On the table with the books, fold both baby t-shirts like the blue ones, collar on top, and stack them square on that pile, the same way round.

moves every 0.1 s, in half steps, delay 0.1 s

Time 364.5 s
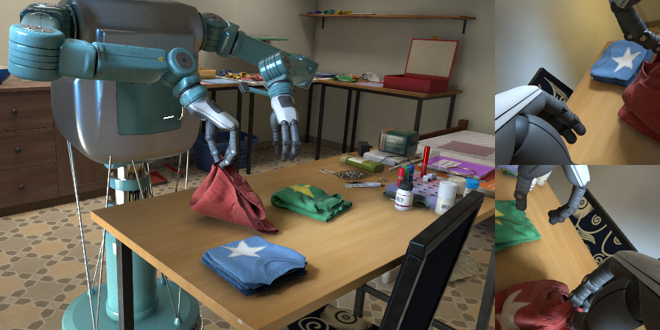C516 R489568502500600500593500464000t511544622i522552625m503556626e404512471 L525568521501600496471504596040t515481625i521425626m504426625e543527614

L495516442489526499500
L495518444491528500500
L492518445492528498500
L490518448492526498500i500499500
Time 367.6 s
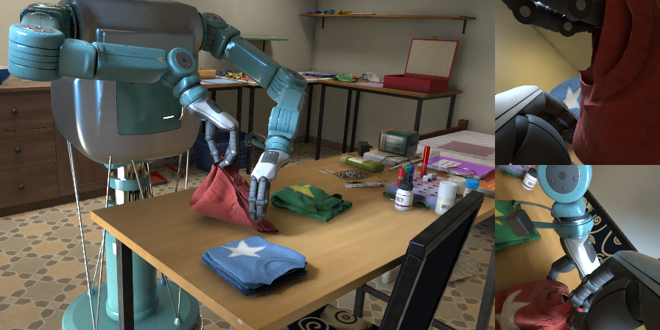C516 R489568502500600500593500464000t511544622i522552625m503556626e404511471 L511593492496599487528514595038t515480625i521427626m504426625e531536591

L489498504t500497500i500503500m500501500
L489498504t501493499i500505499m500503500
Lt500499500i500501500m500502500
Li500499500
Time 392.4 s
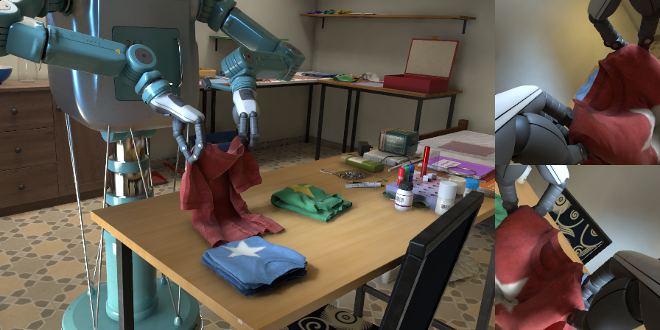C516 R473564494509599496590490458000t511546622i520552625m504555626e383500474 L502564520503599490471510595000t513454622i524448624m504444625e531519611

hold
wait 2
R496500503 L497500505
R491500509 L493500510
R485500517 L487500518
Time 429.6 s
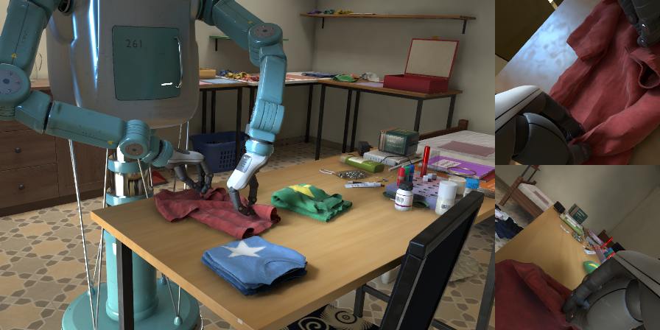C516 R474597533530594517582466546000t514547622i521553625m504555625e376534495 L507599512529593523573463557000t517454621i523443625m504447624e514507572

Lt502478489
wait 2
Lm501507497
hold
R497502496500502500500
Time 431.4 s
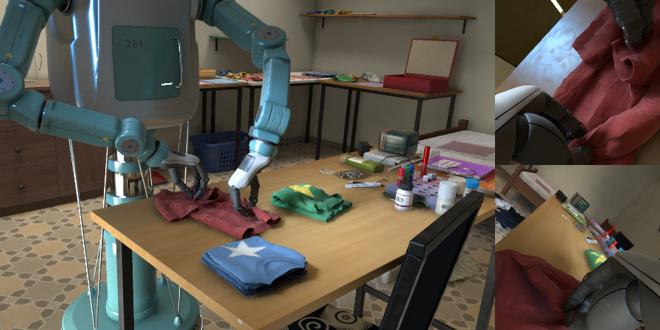C516 R470598529523597512586474544006t515538623i522558625m504559625e374534495 L506599511522596517575472560006t515463624i522442625m504441625e516509575

R499498497495500511500t501493501i499505500m500503500 L497498496495498506500t500507501i499496500m500496500
R500496496495500511500t500492500i500507500m500507500 L496498496495498506500t500506500i500494500m500494500
R498496495496500509500t500499500i500502500m500503500 L496498494494500508500t500501500i500498501m500498500
R496496494496500507500t500495500i500506500m500506500 L496496494494500508500t500504500i500495500m500495500
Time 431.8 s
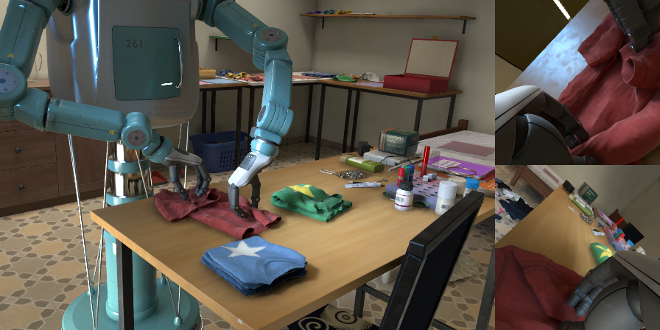C516 R470597528515598508588483545022t515528624i521565625m504565625e376534495 L505599510517598513576479561022t515472625i521435625m504435625e517510576

R496498494496500507500t500497500i500503500m500503500 L496496496494498508500i500498500m500498500
R496496491497500505500t500495500i500505500m500505500 L496494494494498508500t500504500i500496500m500496500
R496492491498500504500t500497500 L496492491493498510500i500498500m500498500
R492488489498498504500t500495500i500504500m500505500 L495490488492496512500t500503500i500497500m500497500
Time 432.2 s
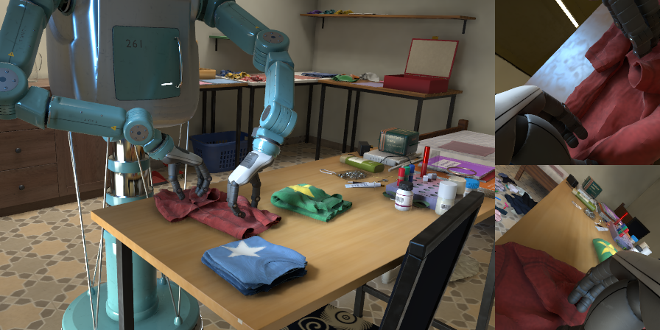C516 R469596526512599506588487545030t515524624i521569625m504569625e376534494 L505598509512599509576485563028t515475625i521432625m504431625e517511578

R491486487 L496488487490494511500i500498500
R489486486499498502500t500496500i500504500m500503500 L496486485490494511500t500503500i500497500m500498500
R489486486t500497500m500503500 L495484484490494511500m500498500
R488486483499498502500 L495486484490494511500
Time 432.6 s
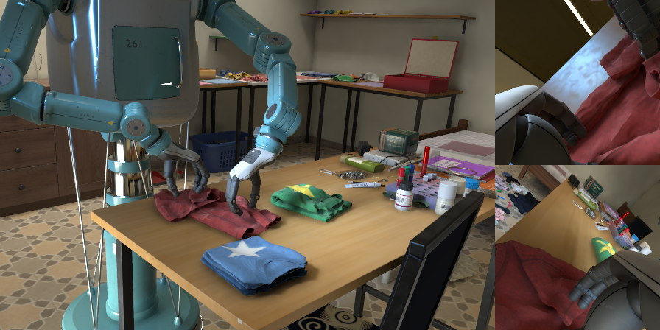C516 R466593523510599505588489546040t515520624i521574625m504574625e374531491 L503595505502600502574497567034t515478625i521428625m504429625e518512580

R489488481t500498500i500502500 L497488483489496513500
R487490478 L502490483487494513500
R483492476501498498500m500501500 L500490482486494515500
R480492472502498496500 L504490479485494517500
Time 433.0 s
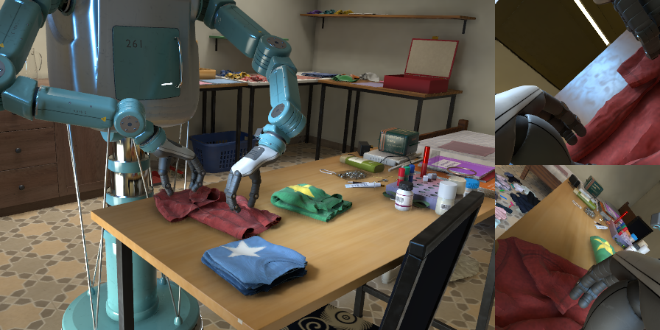C516 R464591518510599505587489547043t515518624i521576625m504576625e371528489 L502592501493599493571510570036t515479625i521428625m504428625e518515582

R478492469502498496500t500499500 L503492477483492516500
R476494468502498496500 L504494478483492516500
R478494469503498495500 L504494478483492516500
R479496471503498495500 L504494479484494514500
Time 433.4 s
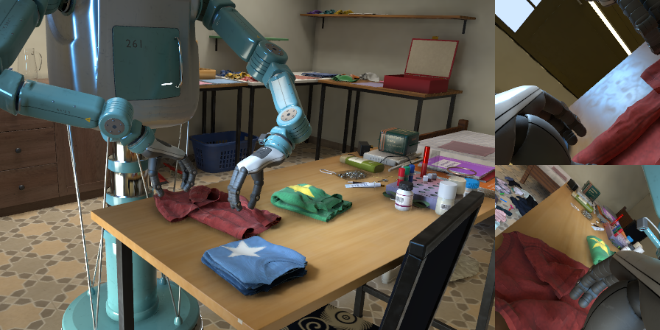C516 R459589512513599507586485548044t515517624i521576625m504576625e366524487 L503591496481596480565527571036t515479625i521428625m504428625e514520581

R481496475502498496500i500501500 L504496484485494513500
R487498482501498498500 L502498487489496508500
R492498489503498499500 L502498492493498505500
hold
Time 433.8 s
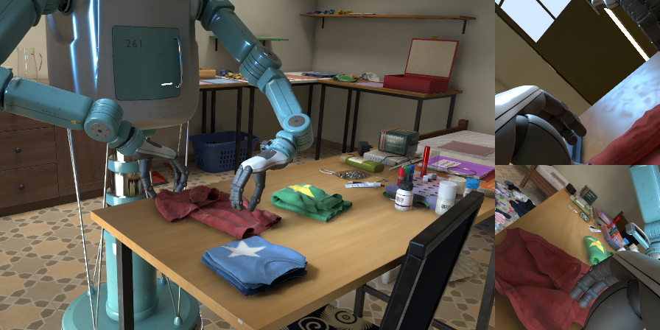C516 R456589508515598509585483549044t515517624i521577625m504576625e363522486 L503590493476593472561537570036t515479625i521428625m504428625e510521579

hold
R500500500
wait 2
R500508500e496518507 L500508500e496516503
R500522500e491546518 L498522499e488546505
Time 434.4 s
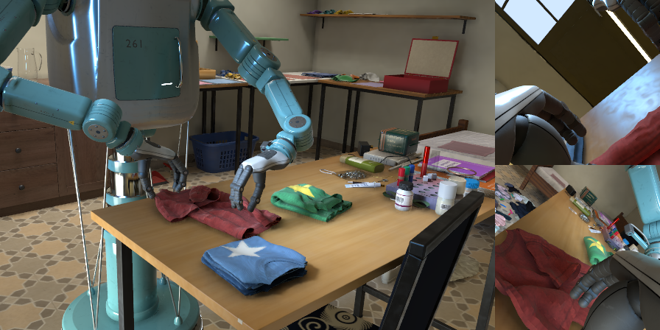C516 R456589508515598509585483549044t515517624i521577625m504576625e362523487 L503590492476593471561538570036t515479625i521428625m504428625e510522579

R500536500e488566523 L498536499502500501500e482572509
R500534500e491566522 L503536499e480574508
R500522500e493550519 L506524501e479556505
Re495526515 L504506500e481528502
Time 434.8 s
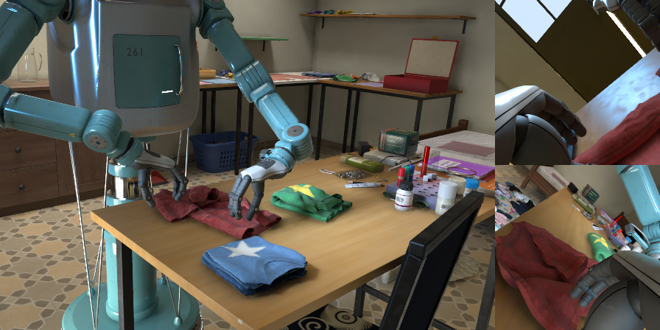C516 R456595508515598509585483549044t515517624i521577625m504576625e361533490 L503596493475593472561538570036t515479625i521428625m504428625e507534580

Le489508499
hold
hold
hold
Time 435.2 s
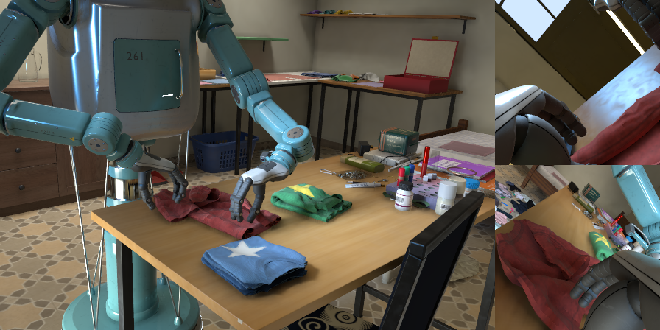C516 R456596508515598509585483549044t515517624i521577625m504576625e360537492 L503597493475593472561538570036t515479625i521428625m504428625e504537581

R496506503 L496504498502500496500
R493514505 L496506496505500494500
R488524510498500499500 L493510492508500493500
R487528512 L492512489509500491500
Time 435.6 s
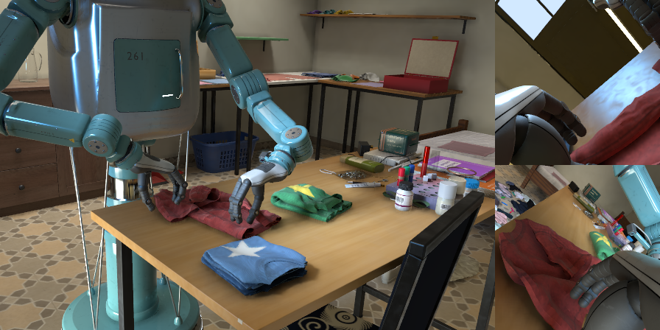C516 R455598509515598509585483549044t515517624i521577625m504576625e359538493 L503598492478594474562534571036t515479625i521428625m504428625e504537579

R488524510 L491512491509500491500
R491518509t500501500i500498500m500499500 L495508493508500493500t500498500i500501500m500501500
R497510505t501504500 L496504496504500496500t500499500
R501504503501500498500t500502500m500498500 L497502496t500497500i500503500m500503500e503492495
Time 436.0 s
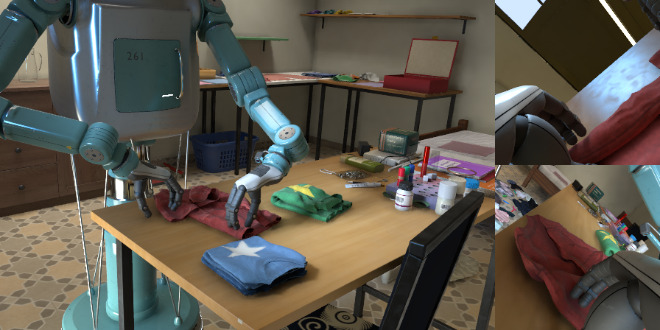C516 R453602511515598508585483549044t514517624i521576625m504576625e358538494 L501600491483596480563526573035t515478625i521428625m504428625e502535576

R503504504502500496500t501503500i500499500m500499500 L499502497t501496499m500501499e504492496
Rt501510498i500494499m500497499 Lt500497500m500502500e504492497
R505504503504500497500t502520496i500488498m500494499 L496502498t500497500i500502500m500501500
R505504503504500496500t502521495i500487497m500493498 Lt501493499i500505499m500503500
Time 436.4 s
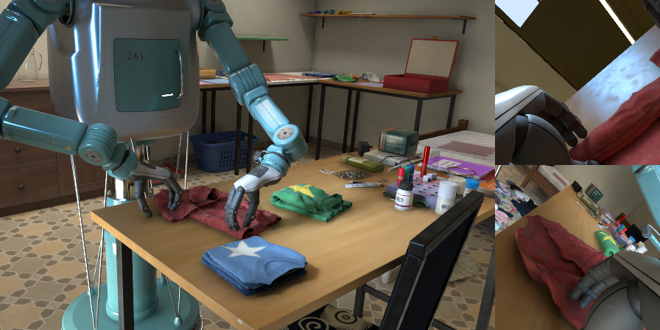C516 R453602511516598509585481549034t515523623i521572625m504573625e358539495 L501600490483597480563526573029t515474624i521431625m504430625e503533576

R504502502503500495500t502521494i500486497m500491498 L497500496t500499500i500503500m500503500
R502500501503500495500i500490498m500492499 L497500496t500495499i500504499
R502500501503502495500t500507498 Lt499501500i500500501
R502500501503502495500t500503500m500496500 L499500497t500498500i500502500m500501500
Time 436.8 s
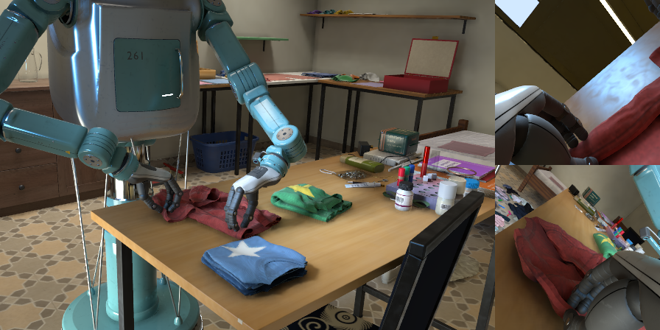C516 R454602512520597511584477549002t517544619i521558622m504563623e358539496 L500600490483597480563526573021t515470624i521435625m504433625e502533575

R504500502502500496500t499501501i500497500 L499500497t501491498i500506499m500504499e505494498
R504500502t499499502i500498501m500499501 Lt500498501i500503500m500505500e507494499
R504502502501500498500t499498502m500499501 L500502500t500497499i500503499m500502499
R504502502 L496502498t499503502i500499501m500501501
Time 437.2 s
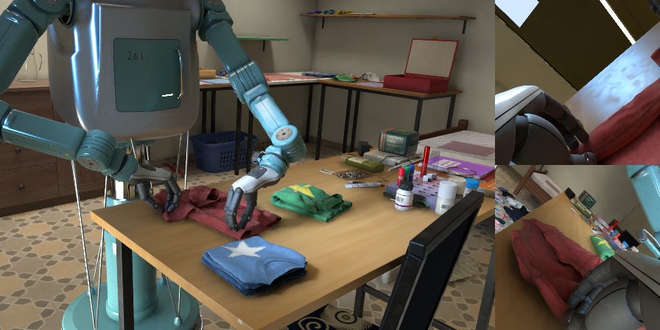C516 R455603512522597512584475548001t516543621i521558624m504561623e358540496 L500600489483597480563526573013t516466624i521439625m504437625e503532574

R504500502t500498501m500498500 Lt499500500i500501500
R504500502t500500501 L497500496t501492498i500505499m500503500
R504500502t500501500i500498500m500498500 Lt502480493i500513496m500508497
R504500502t500504499i500497499m500498500 L499500497t503475490i499516494m500510496
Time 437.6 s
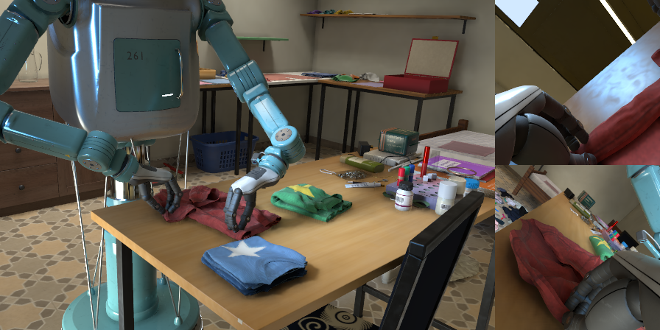C516 R455603512523597513584474548002t516541622i521557624m504559624e359540496 L500601489483597480563526573007t516463623i521442624m504439625e502531573

R504500502t501510496i499492498m500496499 Li499513495e504492497
R504500502t501513495i499491497m500495499 L496500498t502484492i499513494m501505498
R504500502t502517492i499488495m500494498 L498502499t503485493
R504500502t502520491i499486494m500494498 Lt503484493i499515494m500504499
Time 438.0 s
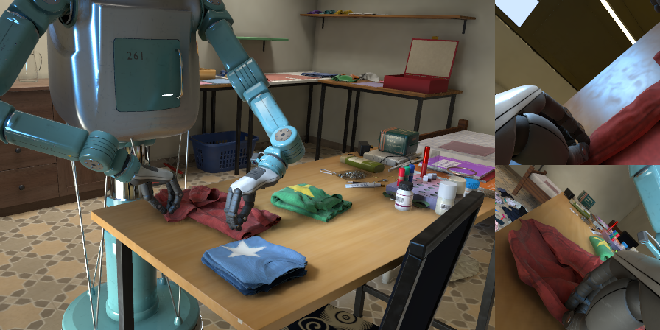C516 R456603513523597513584474548000t516542622i521556624m504555623e359541497 L500601488483597480563526573000t515453620i521446624m504447622e503530573

R504502502t503521490i499484493m500495498 L499502497t503484492m500504499
R504502502t503522490m500495498 L499502497t503483491i499516493
Rt504522489i500482492 Lt504482491i500517492m500505498
Rm501495498
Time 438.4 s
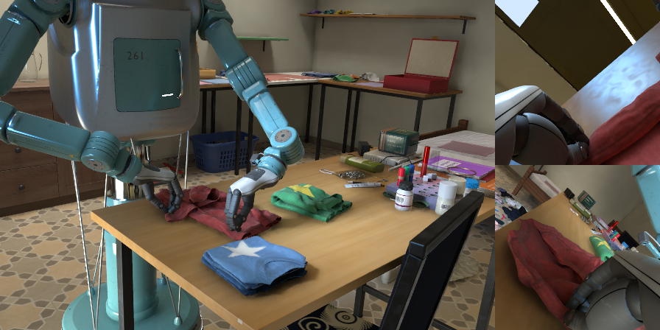C516 R457603513523597513584474548000t515544622i520556624m504552623e360541497 L499601488483597480563526573000t514452620i518445624m504447623e502529571

Rt503521489
Ri493488495m501494498
hold
Rt503520490m500493497 Li503518492
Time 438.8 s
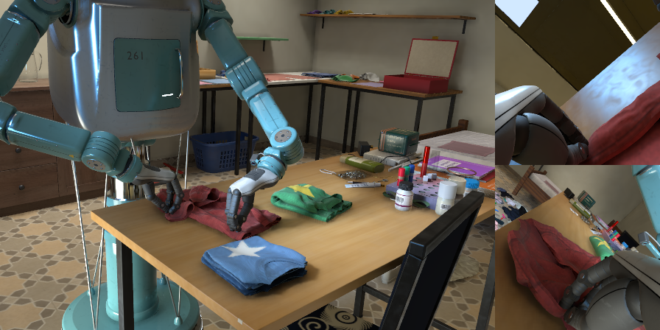C516 R457603513523597513584474548000t516546621i526551623m505553623e360541497 L499601488483597480563526573000t514453620i517445624m504448622e502529571

Rt505520490i497485493
Ri499484492m500492496
Ri500483492
Rt508519491
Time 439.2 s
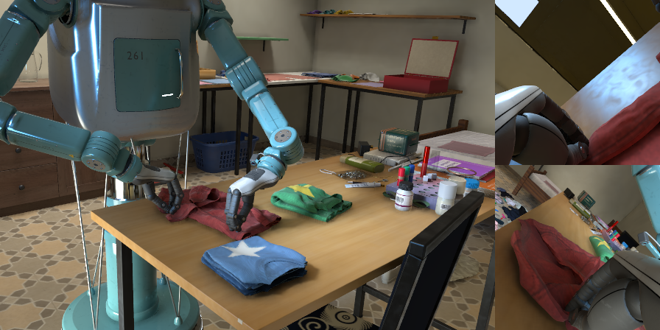C516 R457603513523597513584474548000t510548620i517555625m504554624e360541497 L499601488483597480563526573000t514452620i518445624m504448622e502529571

hold
Rm501492496
Rt505517491
hold
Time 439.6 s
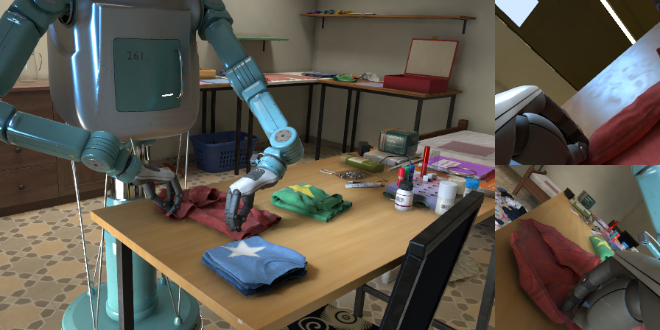C516 R457603513523597513584474548000t514552619i524550623m504554624e360541497 L499601488483597480563526573000t514452620i518445624m504448622e502529571

Rt504515492i496489494m500490495
R501496503499498502500 L500498500
R501492503i496491495 Le512500508
R502488505498496504500i496494497m501493497 L500496500501500498500
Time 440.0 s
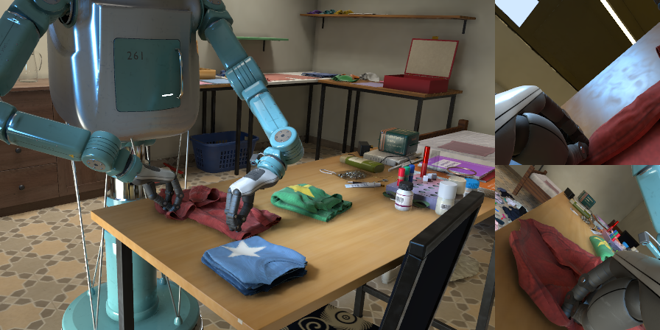C516 R457602513522597513584475549000t516557617i524544621m504550623e360541496 L499601488483597480563526573000t514452620i518445624m504448622e503529572

R499484506496496507500t503510494 L502494501504500497500
R499478511496494509500i498491496 L501492503504500497500
R501474512494492508500 L503492504504500497500t505481490
R503476513494492508500 L503492504504500497500t501509504i503497501m500496503
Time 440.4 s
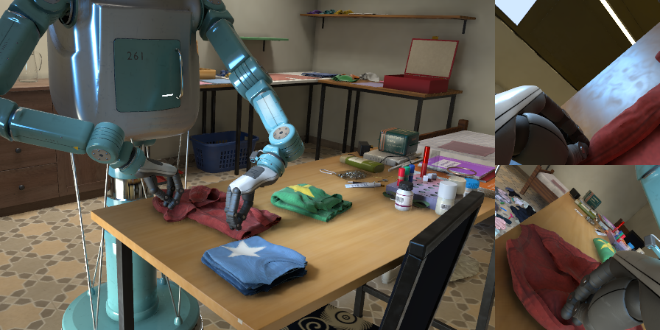C516 R457599515517598511583480552000t513557617i519544621m504550624e361539494 L499600488485597482564523573000t514452620i518445624m504448622e506530574

R504478511494492508500 L501492503t501505504i503501501m500500503
R504480513496490509500i501493496 L503494504504500497500i502502501m500501502
R508482515495490511500t505511494i501493497m501494497 L504494504504500497500t501500501i501504500m500503500
R512484517493488510500t503504498i502498500m501497498 L506494505504500497500t501498500i500504500m500501500
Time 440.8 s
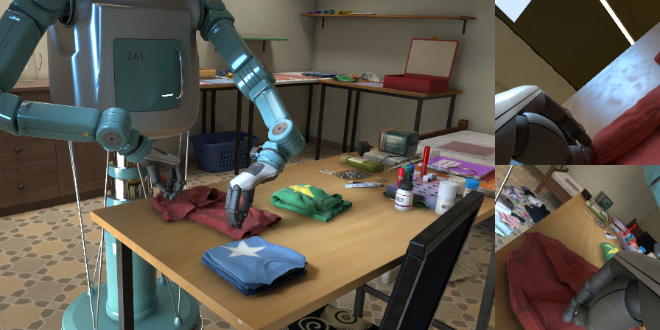C516 R457594517510599507580487558000t513556617i519543620m503550624e366538492 L500598489487598485564520574000t515458624i521446626m504448625e508530576

R513486518491488509500t502497501i502502503m501500500 L505494507502500496500t502486495i499509496m501505498
R508492511t501490503i503506504m500502501 Lt503475489i499516493m501508496
R503496504t499487504i502507503m500503502 Lt502480491i499512494m501507497
L500502500t502489496i498507497m500503499
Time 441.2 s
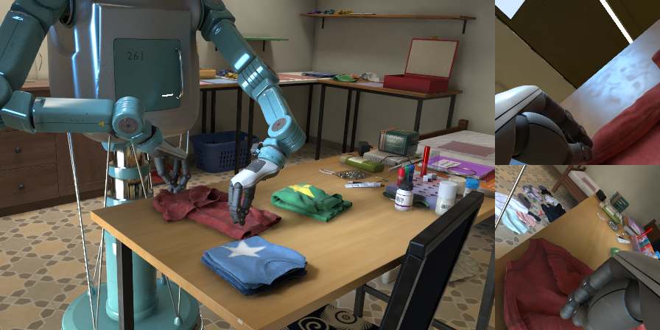C516 R459592520505600503577495564000t514555617i522546624m503550624e370539491 L501597490489598486565518574000t515454623i524449625m504450625e510530577

Rt498489503i502506502 Lt500500499i497500500m500501500
Lt500501500i499500500m499500500
Rt497489503i503506502
hold
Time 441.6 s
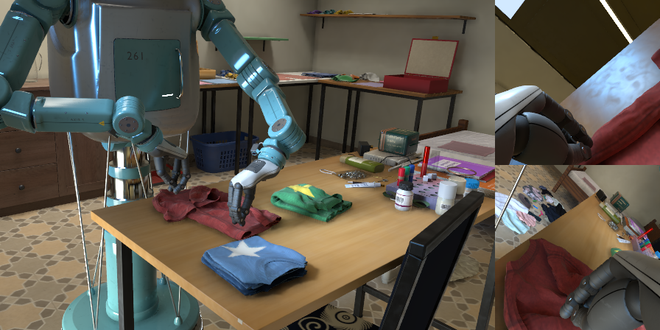C516 R459592520505600503577494564000t514554616i523546623m504549624e370539491 L501597490489598486565518574000t514456623i522446626m503450625e510530577

R499500497t496489503i504507503m499504502 L499498502
R499500493500502500500t496488503i503509503m499505502 L497498501501500498500t500501500i500500499m500499500
R498502490t495484503i503510503m499508502 L496498503t500503500i500499500m501498500
R499502488499504502500t496481504i501510502m500510502 L494496504503500499500t500511500i500493500m500491500
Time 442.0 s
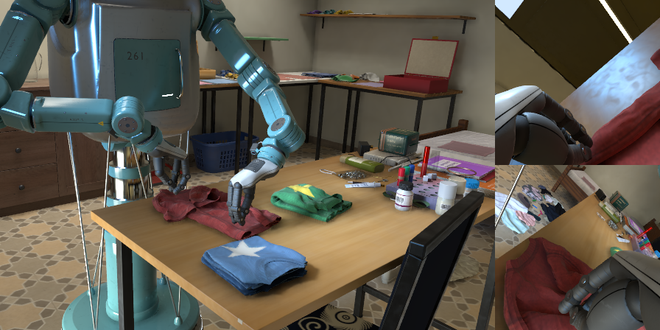C516 R459592519505600503578494563000t513546617i526554626m503553625e369538491 L500597490490598486565517574000t514457623i522446625m504449625e510530578

R497502487499504502500t498488503i500506501 L494494504503500499500t500506501i500498501m500496501
R498502486500504500500t501489503i499508502m501509500 L494492504504500497500t500509500i500494500m500492500
R497502483500504500500t502496503i498503501m500504500 L494494504504500497500t500504500i500498500m501497500
R497502483499504502500t502493502i498507500m500507500 L493494505504500497500t501508501i499493500m501492500
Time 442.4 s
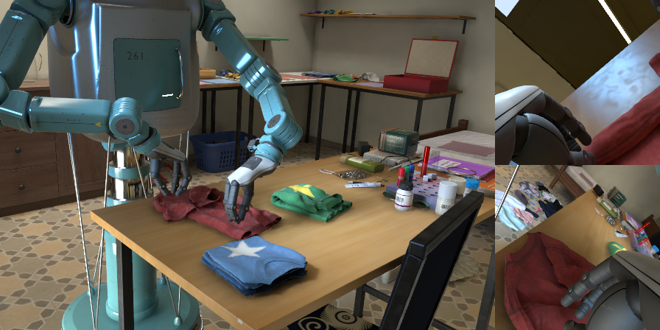C516 R458592516504600503579495560018t511531621i526563629m503563626e369538491 L499596491491599489565514575010t514466624i522440626m504441625e512530579

R498504481499506502500t502500502i497500499m500501500 L493492505t501502501i499498500m500497500
R498504481t502495501i499508500m501505500 L494492504503500499500t501506501i500494500m500493500
R497504483500504500500t501499501i498501499m501501500 L494494504504500497500t500501500i500499500m500499500
R497504483500506500500t501493501i499507499m500506500 L495496502t500506500i500494500m500494500
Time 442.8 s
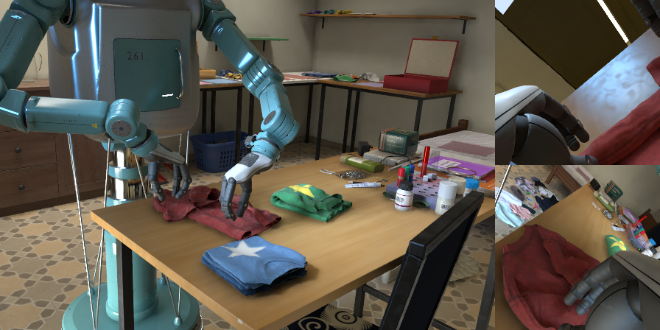C516 R458593512504600502581496558026t514527623i523568628m504567626e368537490 L498594492493599491565512575021t515471625i521435626m504435625e513529581

R496506485499506502500t501499500i499499498m500500499 L496496503503500499500t500501500i500499500m500499500
R497506487499504502500t501495501i499505499m500505500 L496496503t500506500i500494500m500494500
R499506488500504500500t501492501i499508499m500508500 Lt500507500i500493500m500493500
R498510490 L497500501
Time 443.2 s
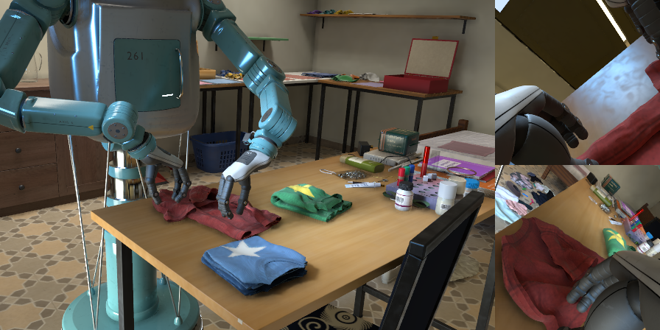C516 R457594509503600502584496555036t515522624i522572626m504572626e367537490 L497594493493599492565511575032t515476625i521430626m504429625e514529581

R500514491500502500500
R499520493500502500500
R499526493500504500500
R499530493
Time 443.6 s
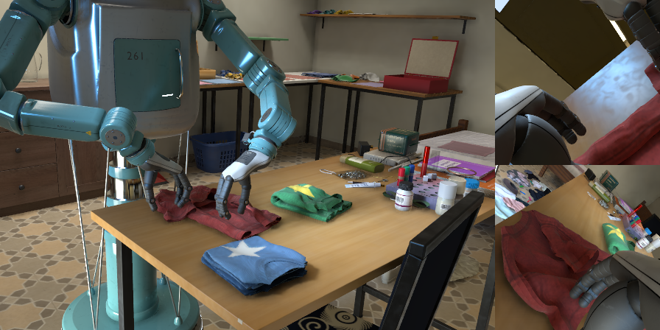C516 R457598507503600502585496553046t515517625i521577626m504577626e367538491 L497594493493599492565511575039t515480625i521426626m504426625e514529581

R499528493500502500500
R498522495500502500500
R499514497t500502500i500498500m500498500
R501508498
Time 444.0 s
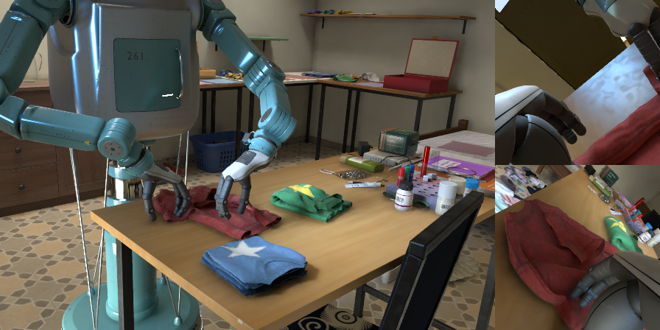C516 R457603506503600502585496552046t515516625i521577626m504577626e367539492 L497594493493599492565511575039t515480625i521426626m504426625e514529581

R502506501t500504500i500497500m500497500
R504506502m500499499
Rt500510499i500495499m500498499
R503506504t501518497i499491498m500495499
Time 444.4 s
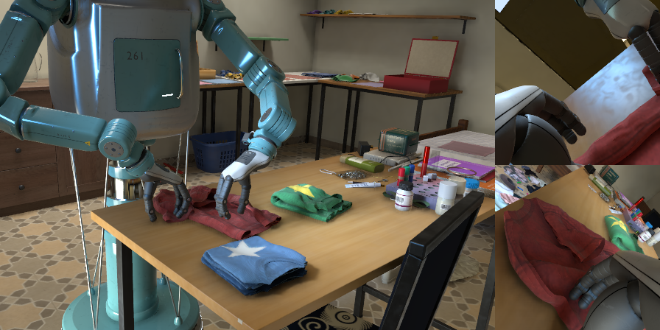C516 R457603506503600502586497552042t515517625i521574625m504574625e368539492 L497594493493599492565511575039t515480625i521426626m504426625e514529581

R503506504t501521496i499489498m500494499
R503504504t502524493i499486497m500491498
R503502504t501517494i500488497m500492498
Rt501509497i500492498m500494499
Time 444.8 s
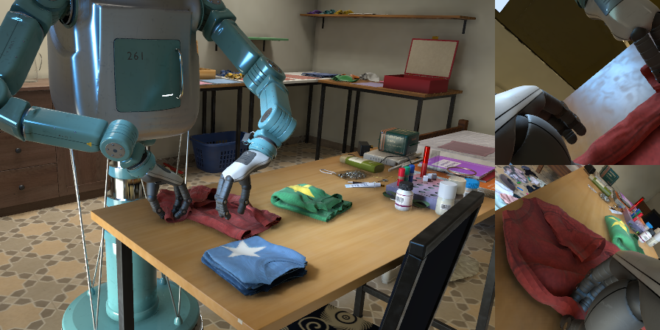C516 R458603507503600502585496552008t517541620i520561623m504566623e368539493 L497594493493599492565511575039t515480625i521426626m504426625e514529581

R502500501t500501501i500497500m500496500
R502500501t499499502i500498500
R504500502i500498500m500498501
R504500502t499499501i500499500
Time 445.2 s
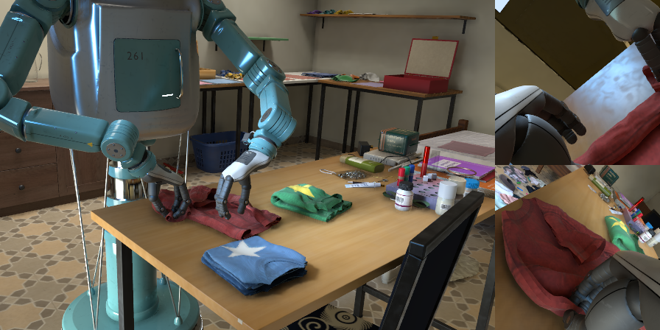C516 R459604507503600502585496552002t516542620i520558623m504561623e369540493 L497594493493599492565511575039t515480625i521426626m504426625e514529581

R504500502t500499501
Rm500499501
R504500502t500501500i500498500m500499500
Rt501507498i500494499m500497500
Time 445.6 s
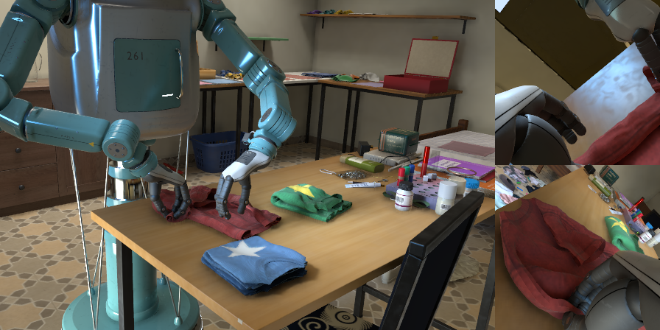C516 R459603507503600502585496552002t516541621i520557623m504559624e369540493 L497594493493599492565511575039t515480625i521426626m504426625e514529581

R504502502t501509497i500493498m500497499
Rt501514494i500490496m500495498
R502502501t502517493i500488496m501494498
R504500502t502519491i499486495m501494498
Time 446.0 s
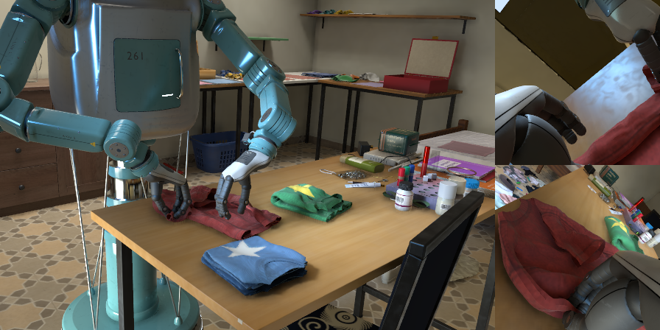C516 R460603508503600502585496552000t517543621i521556623m504556623e370540493 L497594493493599492565511575039t515480625i521426626m504426625e514529581

Rt502520491i499485494m501494498
R503502504t502522490i499484494m500493498
Ri499484493
R502502501t502523489m500493497
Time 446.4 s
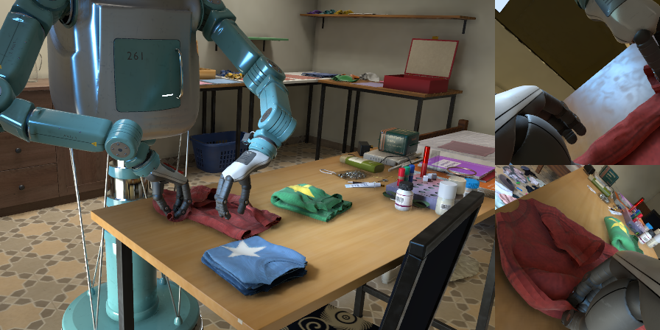C516 R460603508503600502585496552000t517543622i522555624m504555624e370540493 L497594493493599492565511575039t515480625i521426626m504426625e514529581

Ri497483493m500493497
Rt502523489i498482492
hold
Rt504524489m501493497
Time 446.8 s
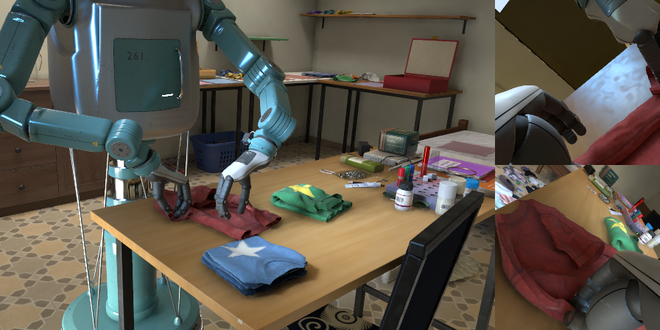C516 R460603508503600502585496552000t515543622i516556624m504553624e371540493 L497594493493599492565511575039t515480625i521426626m504426625e514529581

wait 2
Rt504524488i503481492
hold
R499498502499500502500
R498492504499498502500
R496482507499496502500
R496474509498494504500
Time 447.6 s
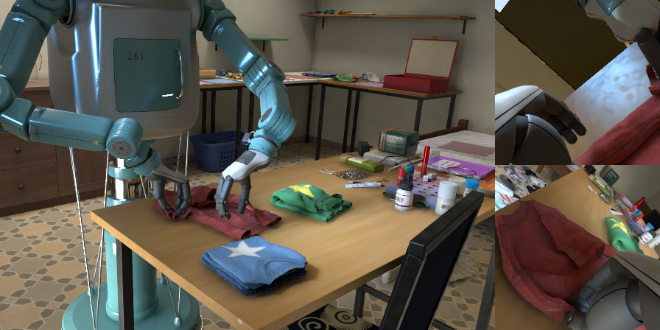C516 R460602509502600502585497553000t515543622i517556625m505554624e370540492 L497594493493599492565511575039t515480625i521426626m504426625e514529581

R496472509498492504500
R497472510498490504500
R498472513498490504500
R500472513498490504500
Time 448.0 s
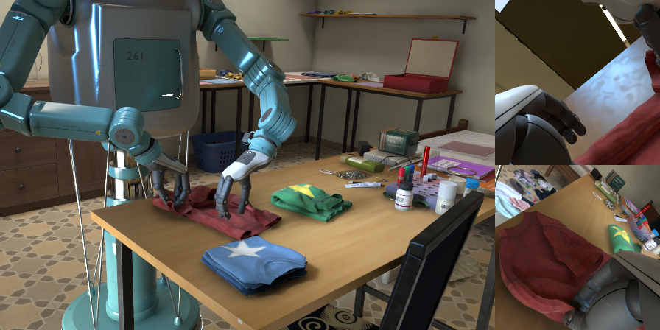C516 R459596511500600500582500558000t515543622i517556625m505554624e371538490 L497594493493599492565511575039t515480625i521426626m504426625e514529581

R502472514499490502500
R505472516499488502500
R505474516499488502500
R505476516498488504500
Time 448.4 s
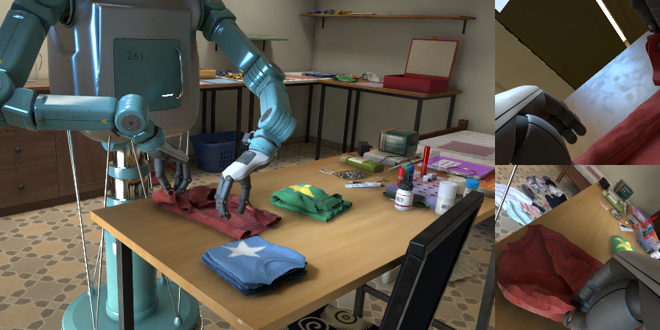C516 R460590514498600499577502564000t515543622i517556625m505554624e374536489 L497594493493599492565511575039t515480625i521426626m504426625e514529581

R504480513499492502500
R504486509499494502500
hold
hold
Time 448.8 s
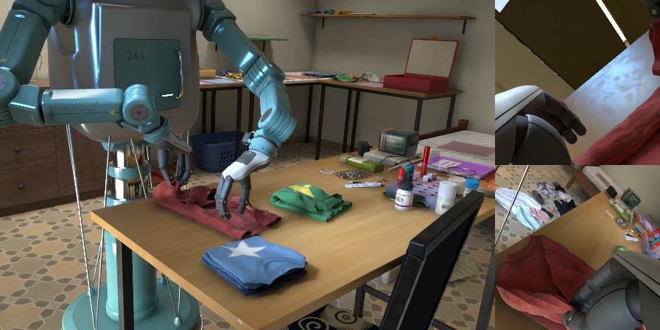C516 R460587516497600498573504568000t515543622i517556625m505554624e376536488 L497594493493599492565511575039t515480625i521426626m504426625e514529581

hold
hold
R499496502
R499492502
R499486502500498500500
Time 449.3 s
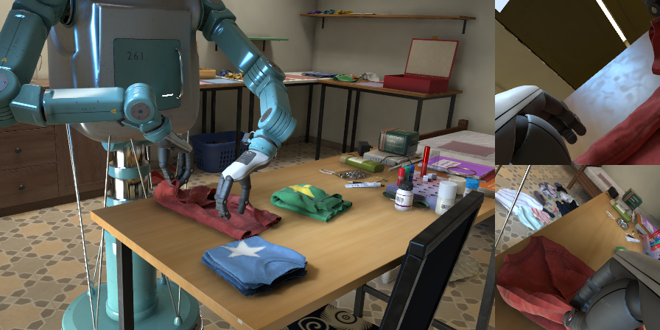C516 R461586516497600498573504568000t515543622i517556625m505554624e376536488 L497594493493599492565511575039t515480625i521426626m504426625e514529581

R499482502
R501480503500498500500
R501478503500498500500
R500478504500496500500
